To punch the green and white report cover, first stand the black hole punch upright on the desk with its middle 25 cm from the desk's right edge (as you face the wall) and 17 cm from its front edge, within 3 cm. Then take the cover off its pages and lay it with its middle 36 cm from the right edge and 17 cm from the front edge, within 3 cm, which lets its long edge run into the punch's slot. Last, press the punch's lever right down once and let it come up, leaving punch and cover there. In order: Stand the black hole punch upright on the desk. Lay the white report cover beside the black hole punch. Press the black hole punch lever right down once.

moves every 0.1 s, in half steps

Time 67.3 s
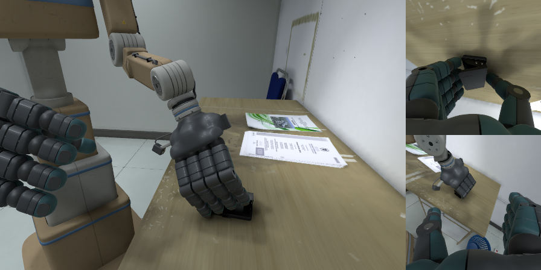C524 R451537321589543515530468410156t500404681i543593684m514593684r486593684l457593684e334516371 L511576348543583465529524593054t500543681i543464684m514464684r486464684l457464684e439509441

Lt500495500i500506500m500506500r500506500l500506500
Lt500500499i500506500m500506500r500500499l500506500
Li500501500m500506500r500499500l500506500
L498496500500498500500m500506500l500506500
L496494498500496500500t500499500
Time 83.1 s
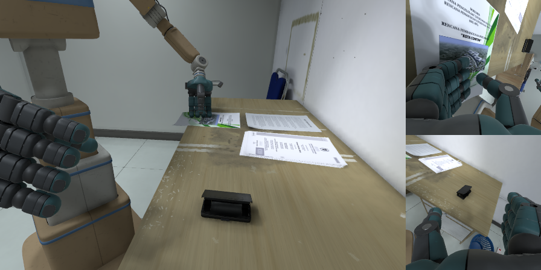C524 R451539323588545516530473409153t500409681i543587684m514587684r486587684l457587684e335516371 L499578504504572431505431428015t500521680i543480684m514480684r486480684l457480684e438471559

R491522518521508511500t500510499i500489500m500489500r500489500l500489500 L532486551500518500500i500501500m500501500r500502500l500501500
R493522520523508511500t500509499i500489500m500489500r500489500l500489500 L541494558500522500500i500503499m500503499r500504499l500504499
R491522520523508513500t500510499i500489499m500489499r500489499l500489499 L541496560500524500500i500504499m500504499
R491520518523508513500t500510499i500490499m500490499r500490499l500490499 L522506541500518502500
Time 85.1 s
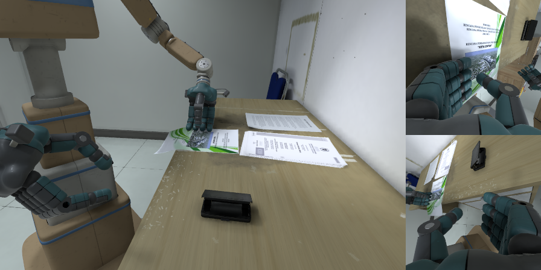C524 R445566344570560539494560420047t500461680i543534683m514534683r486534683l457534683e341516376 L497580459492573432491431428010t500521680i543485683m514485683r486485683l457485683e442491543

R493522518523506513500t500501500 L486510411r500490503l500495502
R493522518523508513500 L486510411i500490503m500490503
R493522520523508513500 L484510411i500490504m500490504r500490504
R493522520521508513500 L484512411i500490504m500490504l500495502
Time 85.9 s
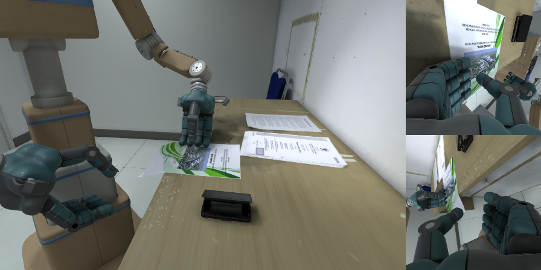C524 R443577352563557552472580447048t500461680i543535683m514535683r486535683l457535683e345515373 L493579422492572431491431428012t500521680i543483683m514483683r486483683l457483683e439508521

R493522518523508511500 L487514431
R493520518521506511500 L487516443r500491503l500496502
R493518516517506511500 L488516455
R494512510512504507500 L491514470
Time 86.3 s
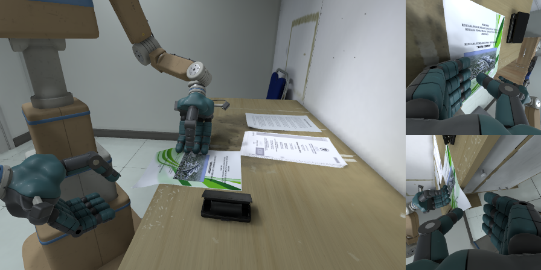C524 R442583356562553558463585461048t500461680i543535683m514535683r486535683l457535683e348514372 L491579410492572431491431428012t500521680i543483684m514483684r486483684l457483684e438513511

hold
hold
hold
hold
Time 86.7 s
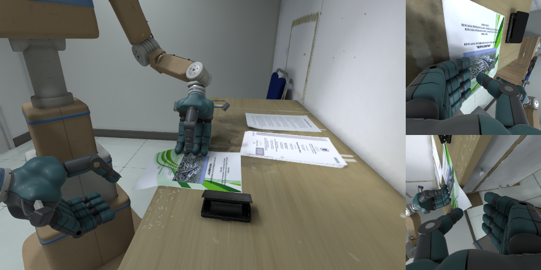C524 R442583357561553559462585463048t500461680i543535683m514535683r486535683l457535683e348513371 L491579409492572431491431428013t500521680i543483684m514482684r486482684l457483684e438513510

Lm500491503
L494516496i500491503
R496496500
Ll500496501
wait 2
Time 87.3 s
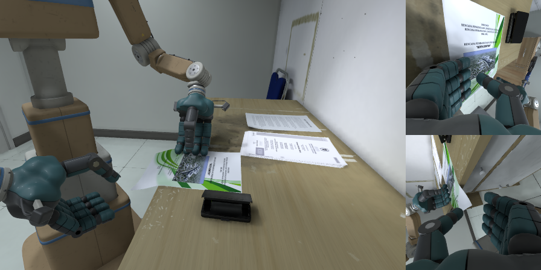C524 R441583357561553559462585463048t500461680i543535683m514535683r486535683l457535683e348513371 L491579409492572431491431428013t500521680i543483684m514482684r486482684l457483684e438513510

L491514488500498502500
L489512478500494502500
L489510472498494502500l500497501
L491510474498494502500
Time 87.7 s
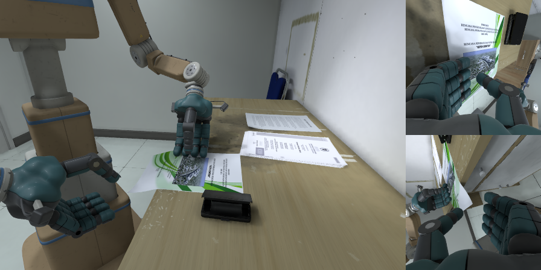C524 R442583357561553559462585463048t500461680i543535683m514535683r486535683l457535683e348514371 L490579405494572431493431428013t500521680i543482684m514482684r486482684l457482684e436515508

L499508480r500492502
L503508484498496502500i500492502m500492502
L504510490i500493502m500493502r500493502
L500510496500498502500r500494502l500499500
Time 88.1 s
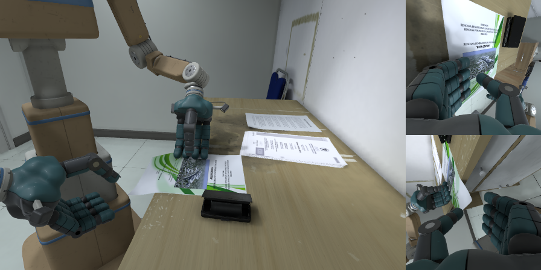C524 R441583357561553559462585463048t500461680i543535683m514535683r486535683l457535683e348514371 L491578402496572431495431428014t500521680i543481684m514481684r486481684l457481684e436515505

Li500494502m500494502
Lr500495502
R502498502 L498508500l500499500
R514504507 L498496500i500495502m500495502l500501500
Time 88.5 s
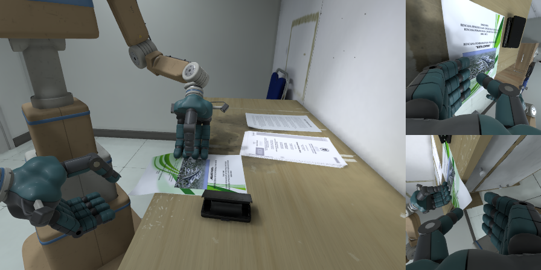C524 R442583357562553559462585463048t500461680i543535683m514535683r486535683l457535683e348514371 L491578402496572431495431428014t500521680i543481684m514481684r486481684l457481684e436515505

R529512515500498500500 L498482502m500495501r500496501
R539514520500496500500 L498470506i500497501m500497501l500502499
R541512524498496500500 L498464510i500501499m500502499r500502499
R535508530 L499466516i500504498m500504498r500504498
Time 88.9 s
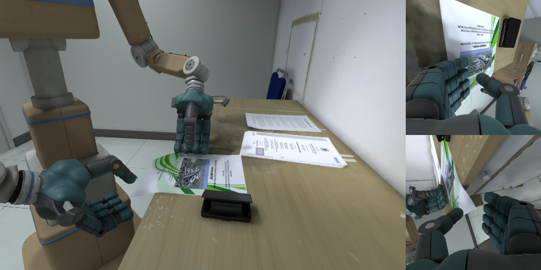C524 R451587361560553560463585462048t500461680i543535683m514535683r486535683l457535683e357510369 L491573404495572431496431428016t500521680i543479685m514479685r486479685l457479685e437514508

R532504533 L499468520l500504499
R530498535500500500500 L499472520
R528496535t500502500i500498500m500498500r500498500l500498500 L499478516
R521496529t500505500i500495500m500495500r500495500l500495500 L498488508i500501500m500501500r500501500l500501500
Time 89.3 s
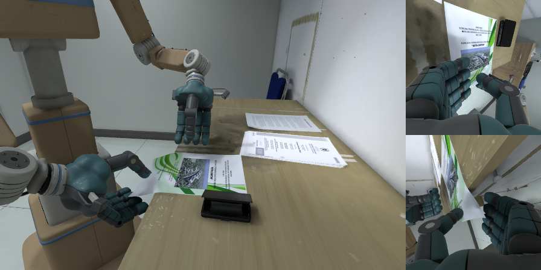C524 R458588369560553560463585463046t500462680i543534683m514534683r486534683l457534683e363508372 L492568408495572431496431428013t500521680i543482683m514482683r486482683l457482684e438512514

R513496521 L498494502
R505494512t500504500i500495500m500495500r500495500l500495500
R498492504t500504500i500495500m500495500r500495500l500495500
R496492500t500504500i500496500m500496500r500496500l500496500
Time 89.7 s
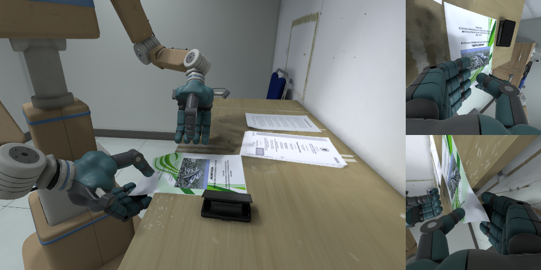C524 R460587371560553560463585462036t500467680i543528683m514528683r486528683l457528683e363509374 L492568408495572431496431428012t500521680i543483683m514483683r486483683l457483683e439512514

R498492500t500504500i500496500m500496500r500496500l500496500
R498490500t500504500i500496500m500496500r500496500l500496500
Rt500504500i500496500m500496500r500496500l500496500
R496492502t500504500i500496500m500496500r500496500l500496500
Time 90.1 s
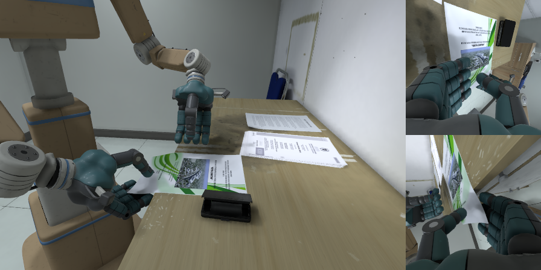C524 R460586371560553560463585462027t500471680i543523683m514523683r486523683l457523683e363509374 L492568408495572431496431428012t500521680i543483683m514483683r486483683l457483683e439512514

R496492502t500504500i500496500m500496500r500496500l500496500
R496492500t500504500i500496500m500496500r500496500l500496500
R496492500t500504500i500496500m500496500r500496500l500496500
Rt500504500i500496500m500496500r500496500l500496500
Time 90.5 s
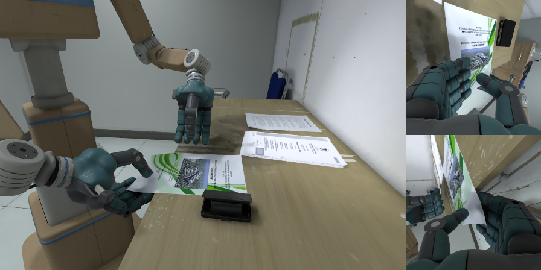C524 R460585371560553560463585462018t500475680i543519683m514519683r486519683l457519683e362509375 L492568408495572431496431428012t500521680i543483683m514483683r486483683l457483683e439512514

R498494502t500504500i500496500m500496500r500496500l500496500
R498492502t500504500i500496500m500496500r500496500l500496500
Rt500504500i500496500m500496500r500496500l500496500
Rt500504500i500496500m500496500r500496500l500496500
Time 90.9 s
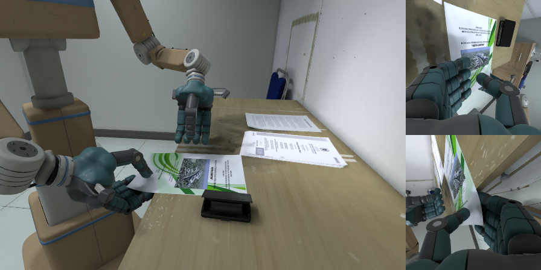C524 R460585371560553560463585462010t500479680i543514683m514514683r486514683l457514683e362510375 L492568408495572431496431428012t500521680i543483683m514483683r486483683l457483683e439512514

R496494500t500504500i500496500m500496500r500496500l500496500
Rt500504500i500496500m500496500r500496500l500496500
Rt500504500i500496500m500496500r500496500l500496500
Rt500504500i500496500m500496500r500496500l500496500
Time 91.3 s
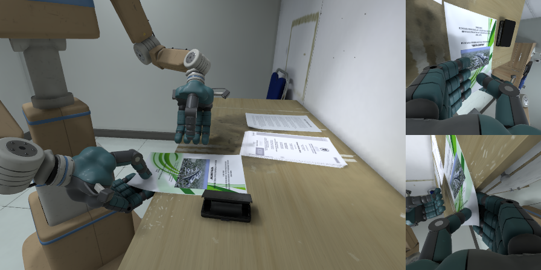C524 R460585371560553560463585462001t500483680i543509683m514509683r486509683l457509683e362510375 L492568408495572431496431428012t500521680i543483683m514483683r486483683l457483683e439512514

Rt500504500i500496500m500496500r500496500l500496500
Ri500496500m500496500r500496500l500496500
Rt500504500i500496500m500496500r500496500l500496500
Rt500500501i500499500m500499500r500499500l500499500
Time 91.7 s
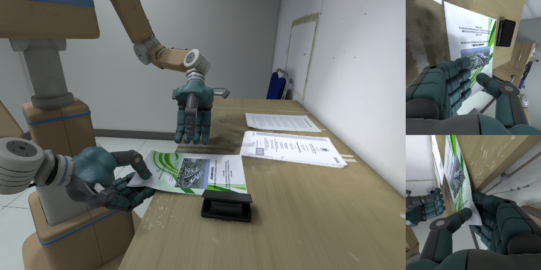C524 R460585371560553560463585462000t500483681i543507684m514507684r486507684l457507684e362510375 L492568408495572431496431428012t500521680i543483683m514483683r486483683l457483683e439512514

Rt500504499i500499499m500499499r500499499l500499499
R498494502t500507498i500497499m500497499r500497499l500497499
R496494502t500509496i500496498m500496498r500496498l500496498 L500498500
hold
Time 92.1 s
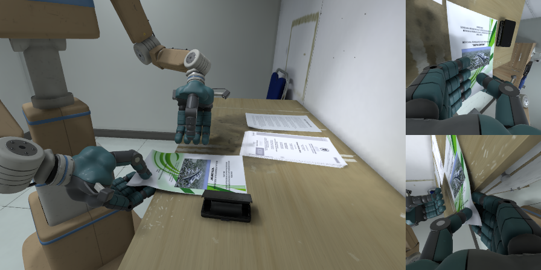C524 R459584371560553560463585462000t500484681i543507684m514507684r486507684l457507684e362510376 L492568408495572431496431428012t500521680i543483683m514483683r486483683l457483683e439512514

hold
hold
R492490496498496506500
R484486493497492512500
R482484491497492512500
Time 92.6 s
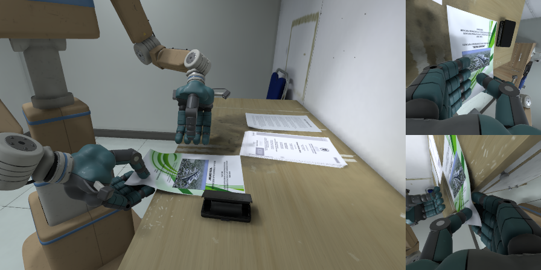C524 R458583370556556561460583460000t500484681i543506684m514506684r486506684l457506684e362510375 L492568408495572431496431428012t500521680i543483683m514483683r486483683l457483683e439512514

R484488493496492510500
R490490496498494506500
hold
R496498500500500502500
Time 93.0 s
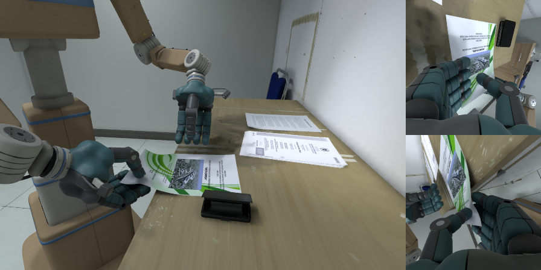C524 R456582369550560562457580458000t500484681i543506684m514506684r486507684l457506684e362509375 L492568408495572431496431428012t500521680i543483683m514483683r486483683l457483683e439512514

R496498500
hold
R496496502500500498500
R496496502494500492500
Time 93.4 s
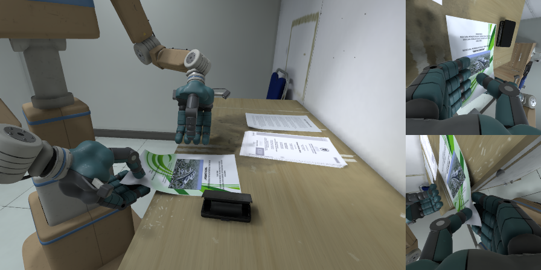C524 R456582369550560562457580458000t500484681i543506684m514506684r486507684l457506684e362510375 L492568408495572431496431428012t500521680i543483683m514483683r486483683l457483683e439512514

R496496500487500487500
R496496500485500483500
R496496502487498481500
R496498502487498483500
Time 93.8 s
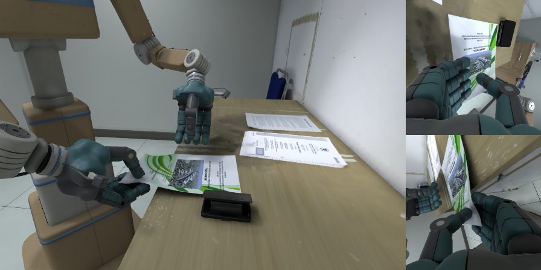C524 R456582369557560556467579449000t500484681i543506684m514506684r486507684l457506684e357513380 L492568408495572431496431428012t500521680i543483683m514483683r486483683l457483683e439512514

R496498500487500485500
R496498500492502490500
R496496500498500496500
R498496500
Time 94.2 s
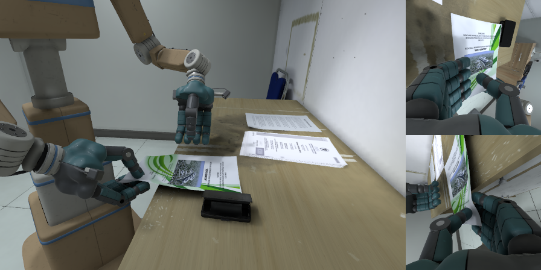C524 R455582369561559553472578444000t500484681i543506684m514506684r486507684l457506684e355515384 L492568408495572431496431428012t500521680i543483683m514483683r486483683l457483683e439512514

hold
hold
hold
R498496498502500502500
R498496496502500504500
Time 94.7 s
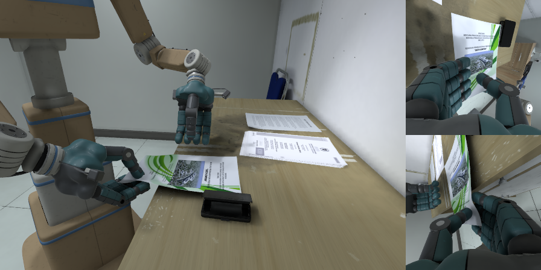C524 R456582369561559553472579445000t500484681i543506684m514506684r486507684l457506684e355515383 L492568408495572431496431428012t500521680i543483683m514483683r486483683l457483683e439512514

R498496494504498504500
R496498494504498504500
hold
hold
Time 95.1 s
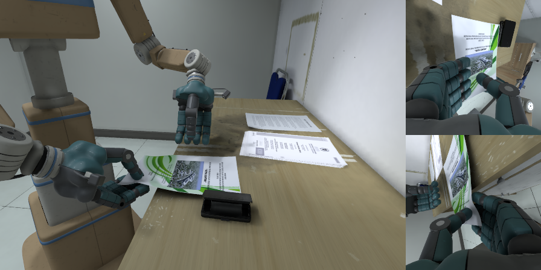C524 R455582367559559555470579447000t500484681i543506684m514506684r486507684l457506684e356513380 L492568407495572431496431428012t500521680i543483683m514483683r486483683l457483683e439512514

L496496502
hold
R498496500
R498496496
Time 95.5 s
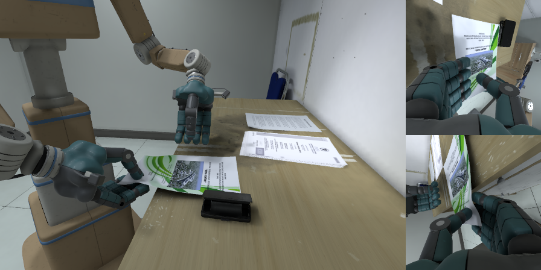C524 R455582367559559555470579446000t500484681i543506684m514506684r486507684l457506684e356513380 L492568408495572431496431428012t500521680i543483683m514483683r486483683l457483683e439512514

R495496488
R493496482
R493496480
R493496484
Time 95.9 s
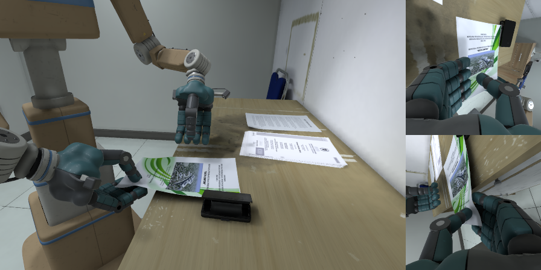C524 R455582364559559555470579447000t500484681i543506684m514506684r486507684l457506684e356513377 L492568408495572431496431428012t500521680i543483683m514483683r486483683l457483683e439512514

hold
hold
R498496500
hold
R500498504498502500500
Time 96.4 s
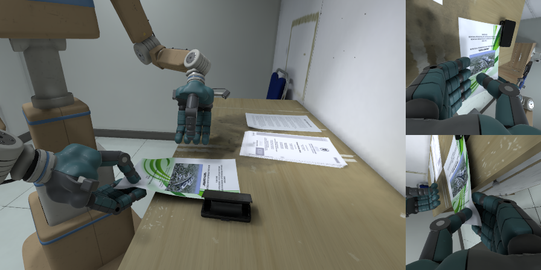C524 R455582363559559555470579446000t500484681i543506684m514506684r486507684l457506684e356512376 L492568408495572431496431428012t500521680i543483683m514483683r486483683l457483683e439512514

R500498510498506500500
R503496516500510500500
R503496518500512500500
R503498516500512500500
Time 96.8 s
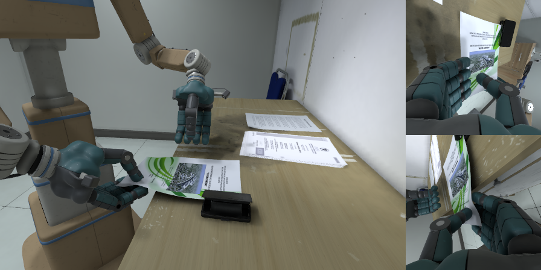C524 R456582366562560551467579448000t500484681i543506684m514506684r486507684l457506684e354515382 L492568408495572431496431428012t500521680i543483683m514483683r486483683l457483683e439512514

R503498514500512500500
R503496512500510500500
hold
hold
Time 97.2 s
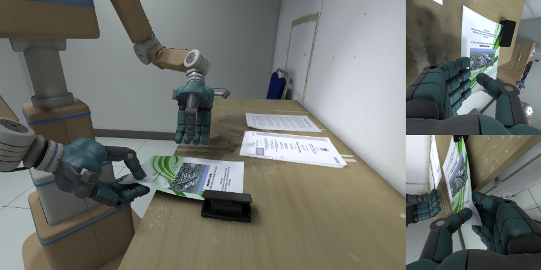C524 R456582368565560546463578450000t500484680i543506684m514506684r486507684l457506684e353516388 L492568408495572431496431428012t500521680i543483683m514483683r486483683l457483683e439512514

hold
Rt500507497i500498499m500498499r500498499l500498499 L497502476500504500500
Rt500502499i500503500m500503500r500503500l500503500 L494510454500510500500
R498498500t500497500i500509500m500509500r500509500l500509500 L493514436500514500500
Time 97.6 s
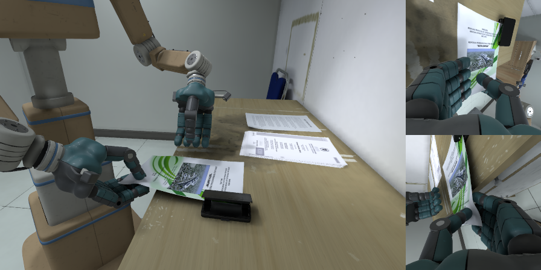C524 R456582368565560546463578450000t500484680i543507684m514507684r486507684l457507684e353516387 L491570403493572431494431428012t500521680i543483683m514483683r486483683l457483683e440513509

R498500500t500495500i500511500m500511500r500511500l500511500 L493516432500516500500
Rt500494500m500509500r500509500 L494520446500512498500
R494498498 L492526464500508498500
R481496487504498504500 L493526482
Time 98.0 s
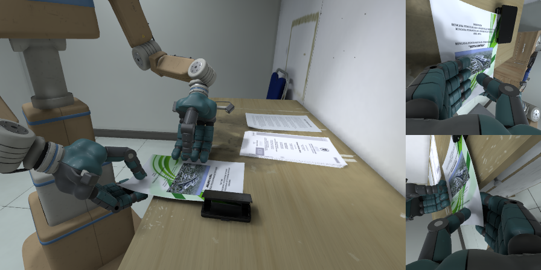C524 R456583367565560547463578450012t500480680i543518684m514518684r486518684l457518684e353516387 L490575391486572432487431429012t500521680i543483683m514483683r486483683l457483683e442516495

R467496472508498508500t500499500 L498520492
R456498456510496510500 L498512498
R452496450511496512500t500497500i500503500m500503500r500503500l500503500
R452488450509498512500t500491500i500508500m500508500r500508500l500508500
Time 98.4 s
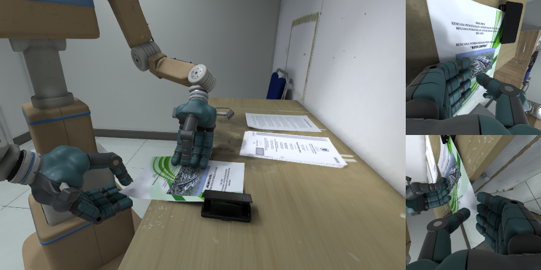C524 R448583359559561552458579455014t500478680i543519684m514519684r486519684l457519684e351515378 L490579390486572432486430429012t500521680i543483683m514483683r486483683l457483683e441517493

R454480452504500510500t500486500i500513500m500513500r500513500l500513500
R458468456500504508500i500511500m500511500r500511500l500511500
R462460458494506508500
R466462464494506506500
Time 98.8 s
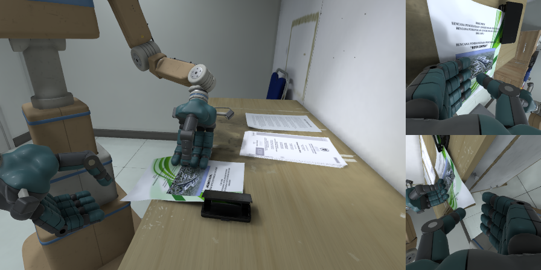C524 R439577349556565551451576456038t500467680i543531684m514531684r486531684l457531684e344515373 L490579390486572432486431429012t500521680i543483683m514483683r486483683l457483683e441517493

R473466469496506504500
R477474475496506504500
R481478481496504504500
R489486488
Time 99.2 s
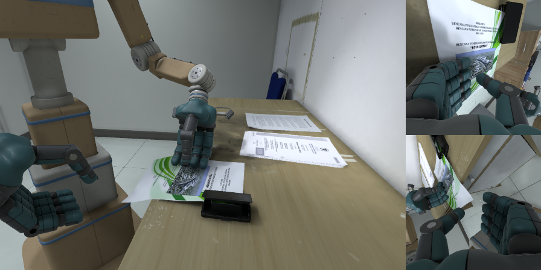C524 R434572343556569546447572456041t500465680i543532684m514532684r486532684l457532684e340516372 L490579390486572432486431429012t500521680i543483683m514483683r486483683l457483683e441516493

hold
hold
hold
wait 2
L510500498500498500500i500499500
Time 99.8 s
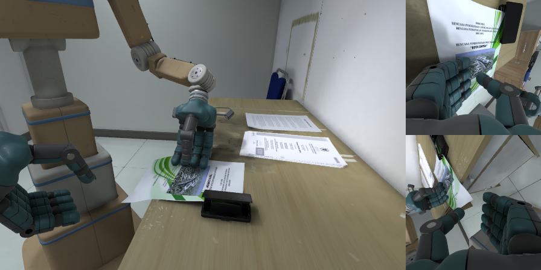C524 R434571343556569546447572456041t500465680i543532684m514532684r486532684l457532684e339515372 L490579390487572432486431429012t500521680i543483683m514483683r486483683l457483683e441517493

L524504497
L534504496500496500500
L538502496
L540502496m500498501r500498501
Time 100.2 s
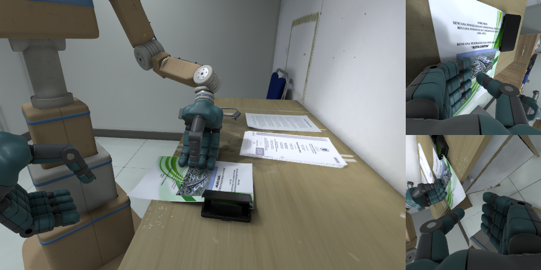C524 R434571343556569546447572456041t500465680i543532684m514532684r486532684l457532684e340515372 L497579388488572431488430429011t500521680i543484683m514484683r486484683l457484683e446515491

L540500496500498500500i500497501
L540500496m500497501
L540502494r500497501
L538502494i500496501
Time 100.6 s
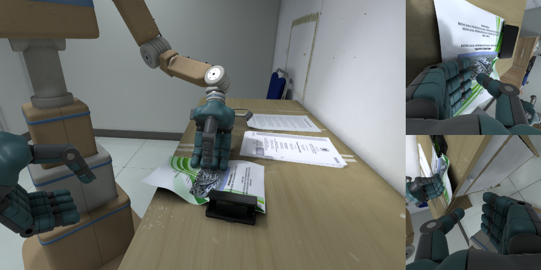C524 R434571343556569546447572456041t500465680i543532684m514532684r486532684l457532684e340515372 L506579387488571431488430430011t500521680i543484683m514484683r486484683l457484683e454512487

L536500494m500496501
L530500493r500496501
L522500491i500495501
L510502496
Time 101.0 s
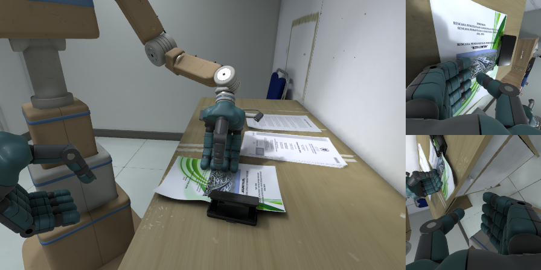C524 R434571343556569546447572456041t500465680i543532684m514532684r486532684l457532684e340515372 L512579385488571431488430429012t500521680i543483683m514483683r486483683l457483683e459510483

L502502500m500496501
Li500496502r500496502
Lm500496502
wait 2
Li500496501
